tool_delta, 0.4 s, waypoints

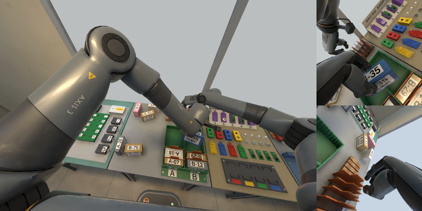R 218 573 529, 11 92 37, -96 1 27, 12, tips 17 32 123, 25 61 125, 6 61 125, -13 40 67. L 196 541 302, -11 97 -24, -40 -26 -88, 37, tips 17 -20 124, 26 -73 125, 6 -73 124, -13 -42 57. Base. Camera 743, 0 73 69, 100 0 0

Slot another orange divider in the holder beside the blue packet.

R502524527495500487501t500500500i500500500m500500500r500500500 L539488565494509470485t501487498i499507499m500506499r500500500
